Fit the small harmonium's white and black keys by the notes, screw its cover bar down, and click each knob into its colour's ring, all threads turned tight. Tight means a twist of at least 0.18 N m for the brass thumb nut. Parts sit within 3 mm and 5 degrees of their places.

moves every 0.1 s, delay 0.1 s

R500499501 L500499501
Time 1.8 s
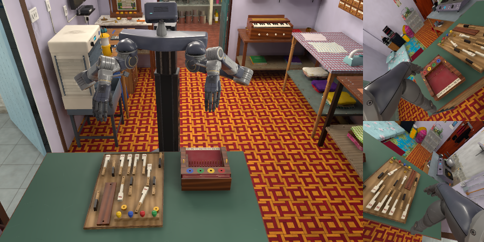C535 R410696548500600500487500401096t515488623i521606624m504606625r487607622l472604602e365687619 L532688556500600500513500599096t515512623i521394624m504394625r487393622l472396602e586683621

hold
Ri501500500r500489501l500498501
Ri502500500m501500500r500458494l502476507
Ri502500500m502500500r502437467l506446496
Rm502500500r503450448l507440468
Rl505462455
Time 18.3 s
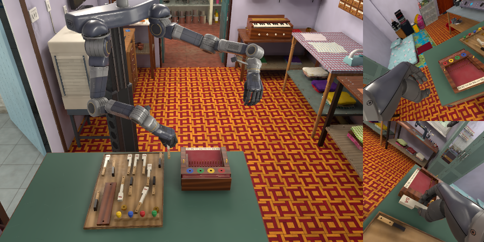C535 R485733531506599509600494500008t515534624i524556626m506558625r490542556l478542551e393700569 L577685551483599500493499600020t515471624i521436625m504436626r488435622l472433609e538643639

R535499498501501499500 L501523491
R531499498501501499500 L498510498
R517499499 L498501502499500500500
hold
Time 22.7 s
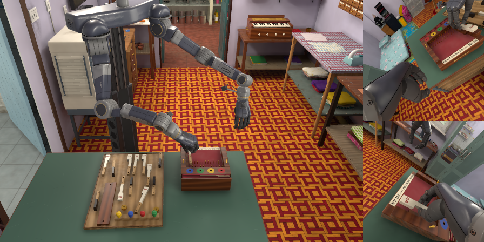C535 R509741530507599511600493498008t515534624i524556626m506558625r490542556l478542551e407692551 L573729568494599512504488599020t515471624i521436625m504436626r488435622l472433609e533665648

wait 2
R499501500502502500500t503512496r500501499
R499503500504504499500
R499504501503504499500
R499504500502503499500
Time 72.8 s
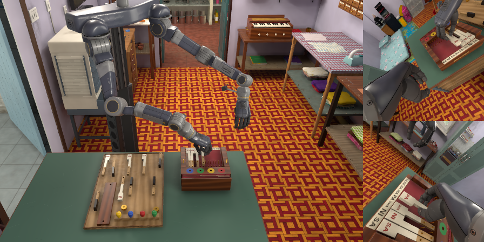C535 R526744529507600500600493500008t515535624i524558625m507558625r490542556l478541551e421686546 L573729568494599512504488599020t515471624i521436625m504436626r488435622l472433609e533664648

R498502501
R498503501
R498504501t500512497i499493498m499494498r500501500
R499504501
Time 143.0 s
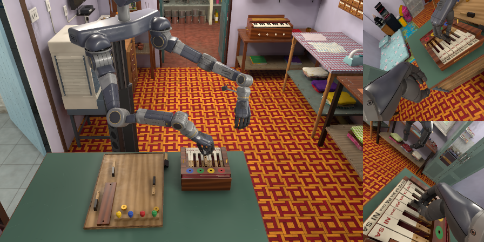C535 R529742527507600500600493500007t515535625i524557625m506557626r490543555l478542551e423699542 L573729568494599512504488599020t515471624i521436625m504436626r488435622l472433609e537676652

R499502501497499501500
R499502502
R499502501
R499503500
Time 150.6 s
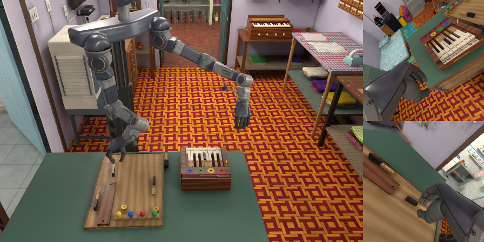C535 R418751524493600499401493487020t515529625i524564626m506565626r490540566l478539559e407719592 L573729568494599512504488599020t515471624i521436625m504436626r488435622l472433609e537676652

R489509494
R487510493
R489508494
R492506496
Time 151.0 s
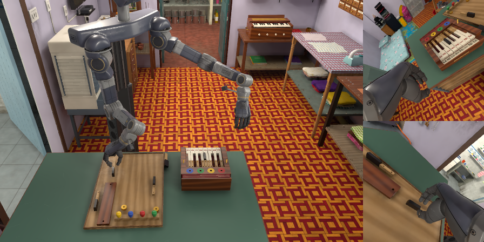C535 R414755521493600499401493487020t515529625i524564626m506565626r490540566l478539559e406720592 L573729568494599512504488599020t515471624i521436625m504436626r488435622l472433609e537676652

R495507498
R498509500
R499511501
R499511501
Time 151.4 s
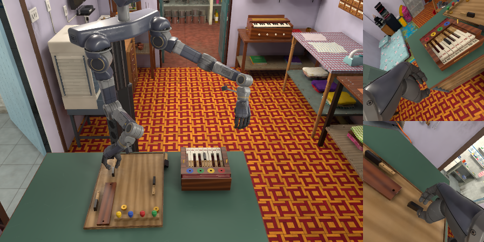C535 R412759520493600499401493487020t515529625i524564626m506565626r490540566l478539559e405720592 L573729568494599512504488599020t515471624i521436625m504436626r488435622l472433609e537676651

R499509500
R500506500
R499503501
hold
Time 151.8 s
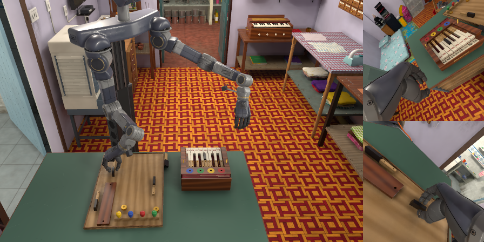C535 R413763520493600499401493487020t515529625i524564626m506565626r490540566l478539559e404720592 L573729568494599512504488599020t515471624i521436625m504436626r488435622l472433609e537676651

hold
hold
Rt500506500i500494500m500494500
hold
Rt500506500i500494500m500493499
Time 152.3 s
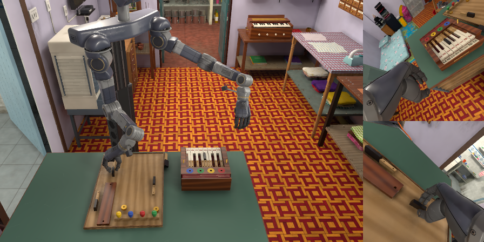C535 R412763520493600499401493487014t515532625i524561626m506562626r490540566l478539559e403720592 L573729568494599512504488599020t515471624i521436625m504436626r488435622l472433609e537676651

Rt500506500i500494500m500493499
Rt500502499i500498499m500499499
Rt501507497i499497498m500498498
Rt501512496i499496498m500496498r500500497l501501498
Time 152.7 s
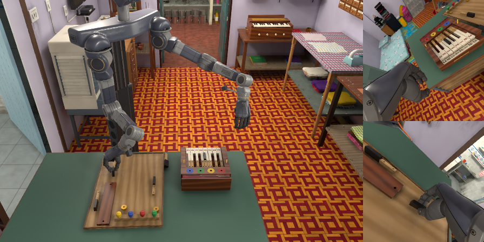C535 R412762520493600499401493487009t515534625i524557626m506558626r490540566l478539559e403720592 L573729568494599512504488599020t515471624i521436625m504436626r488435622l472433609e537676651

Rt502515495i498494498m500494497
R500499500t502513496r500500497l501500497
R499497501i499493498m499493497r500500497l500500498
R499493501l500500498
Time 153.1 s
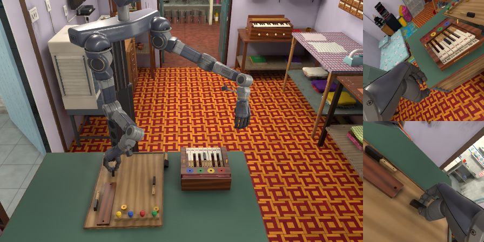C535 R413762520493600499401493487007t515536624i523558625m507558625r490540562l479540557e404720592 L573729568494599512504488599020t515471624i521436625m504436626r488435622l472433609e537676651

R499486501r500500497l500500498
R503479501500497500500
R508472501500492500500r500501497l501501498
R518471503500485500500
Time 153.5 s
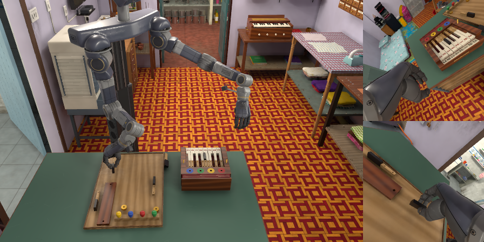C535 R414755520493600499402493483007t515536624i524557626m506558625r490540559l479540554e404720592 L573729568494599512504488599020t515471624i521436625m504436626r488435622l472433609e537676652

R530476504500476500500t501513496r500501498l500501498
R537480504500470500500
R540482505500468500500
R540482505500468500500m500494498r500501499l500501499
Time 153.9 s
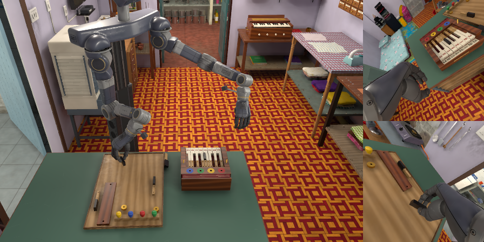C535 R428745521494600496415493448007t515536624i524557626m506558625r490541557l478541552e403720592 L573729568494599512504488599020t515471624i521436625m504436626r488435622l472433609e537676651

R539483504500468500500
R539484504500468499500
R540485505500467499500r499501499
R540487505500467499500
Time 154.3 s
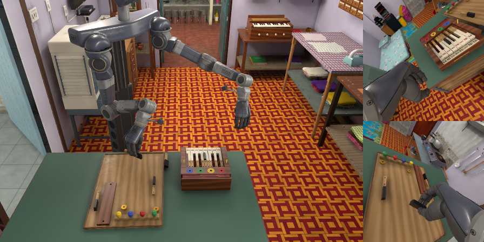C535 R446738522496600494449493414007t515536624i524557626m507558626r490542556l478542551e403720592 L573729568494599512504488599020t515471624i521436625m504436626r488435622l472433609e537676651

R539489504500468500500
R539492504500468500500
R539494504500468499500
R539496504500468499500
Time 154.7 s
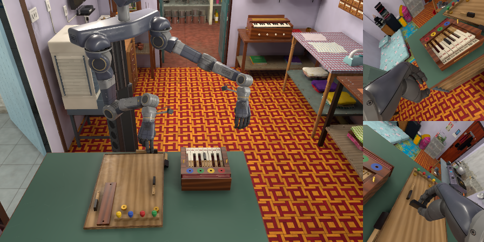C535 R464733524499600493497493400007t515536624i524557626m507558626r490542556l478542551e405720592 L573729568494599512504488599020t515471624i521436625m504436626r488435622l472433609e537676652

R539498504500468499500e513498503
R539499504500468499500
R539500505500468499500
R539500504500468499500
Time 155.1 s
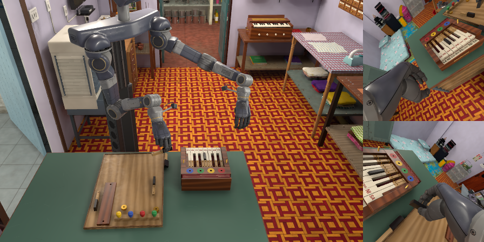C535 R482732525503600494544493410007t515536624i524557626m507558626r490542556l478542551e411719592 L573729568494599512504488599020t515471624i521436625m504436626r488435622l472433609e537676652

R539500503500467500500
R539500503500467500500
R539500504500468499500
R539500504500468499500
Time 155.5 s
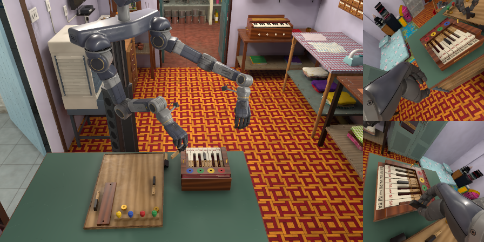C535 R500732526505600496581494442007t515536624i524557626m507558626r490542556l478542551e422716590 L573729568494599512504488599020t515471624i521436625m504436626r488435622l472433609e537676652

R539500504501467499500
R536502503501470499500
R530505503500475500500e529482483
R521510503500482500500e521486488
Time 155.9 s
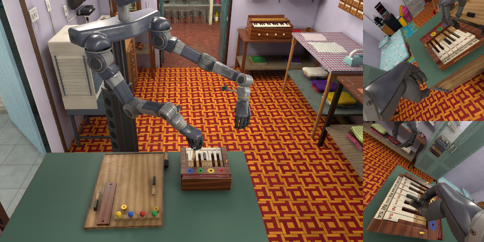C535 R517733527507600499599493485007t515536624i524557626m507558626r490542556l478542551e436710582 L573729568494599512504488599020t515471624i521436625m504436626r488435622l472433609e537676652

R512515502501489499500
R504517501500495499500
R500516500
R498511500500500500500
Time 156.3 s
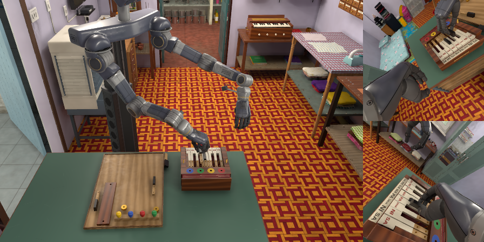C535 R522740527507600500600493500007t515536624i524557626m507558626r490542556l478542551e441707579 L573729568494599512504488599020t515471624i521436625m504436626r488435622l472433609e537676652

R498505500t503513496i498493497r500501500
hold
hold
hold
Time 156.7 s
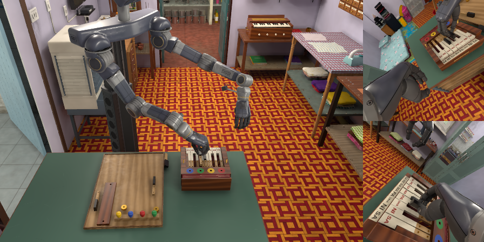C535 R522742527507600500600493499007t515536624i524557625m507557626r490543556l478542551e440707579 L573729568494599512504488599020t515471624i521436625m504436626r488435622l472433609e537676652

hold
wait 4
R499500500501498500500
R499502499502497500500
R499503499502497499500
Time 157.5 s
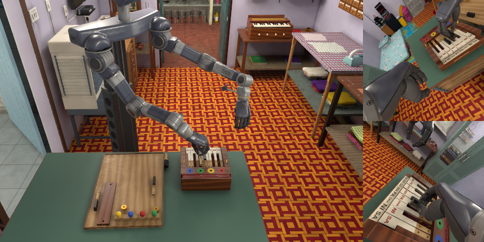C535 R522742527507600501600493500007t515536624i524557625m507557626r490543556l478542551e440707578 L573729568494599512504488599020t515471624i521436625m504436626r488435622l472433609e537676652

R499503499501498499500
R498503499
R498502500t501513496m499494497
R498504501
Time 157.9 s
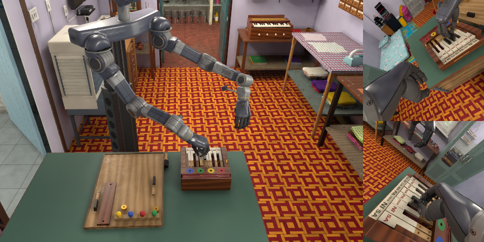C535 R522744527507600503600493503007t515536624i524557625m507557626r490543556l478542551e441706577 L573729568494599512504488599020t515471624i521436625m504436626r488435622l472433609e537676652

R499505501
R499505500
R499506499
hold
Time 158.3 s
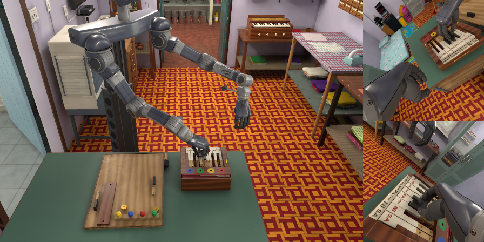C535 R523745527508600502600492503007t515535625i524557625m506557625r490543556l478542551e440707577 L573729568494599512504488599020t515471624i521436625m504436626r488435622l472433609e537676652

R498505500
hold
hold
hold
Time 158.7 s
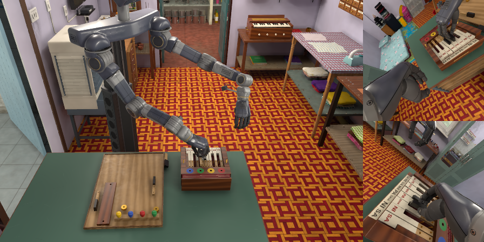C535 R523745527508600502600492503007t515535625i524557625m506557625r490543556l478542551e440707577 L573729568494599512504488599020t515471624i521436625m504436626r488435622l472433609e537676651

hold
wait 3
R498502500
R498498500
R498496500t500514495i499494498m500495498
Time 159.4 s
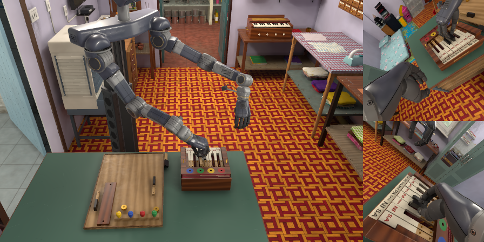C535 R522745527508600502600492503007t515535625i524557625m506557625r490543556l478542551e440707577 L573729568494599512504488599020t515471624i521436625m504436626r488435622l472433609e537676651

R499493500
R499491501
R498491501
hold
